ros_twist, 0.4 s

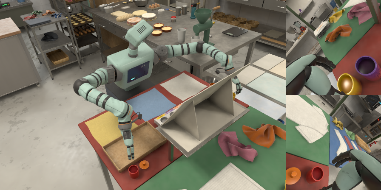R 652 -411 989, 0 0 -100, 87 -50 0, 66, tips 13 1 105, 18 79 105, 4 79 105. L 634 413 927, 0 0 -100, -100 1 0, 64, tips 13 0 105, 20 -77 105, 6 -77 106. Base. Camera 1230 -691 1828, -66 43 -62, 59 80 -7

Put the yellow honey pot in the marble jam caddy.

right_twist: {linear: {x: 0.000, y: 0.000, z: 0.000}, angular: {x: 0.00, y: 0.00, z: 0.00}}
right_gripper: {position: 0.066}
right_thumb: {thumb_x: 0.000, thumb_y: 0.000, thumb_z: 0.000}
right_index: {index_x: 0.000, index_y: 0.000, index_z: 0.000}
right_middle: {middle_x: 0.000, middle_y: 0.000, middle_z: 0.000}
left_twist: {linear: {x: 0.001, y: 0.006, z: -0.085}, angular: {x: -0.02, y: -0.01, z: 0.02}}
left_gripper: {position: 0.064}
left_thumb: {thumb_x: 0.000, thumb_y: 0.000, thumb_z: 0.000}
left_index: {index_x: 0.000, index_y: 0.000, index_z: 0.000}
left_middle: {middle_x: 0.000, middle_y: 0.000, middle_z: 0.000}
cmd_vel: {linear: {x: 0.000, y: 0.000}, angular: {z: 0.000}}
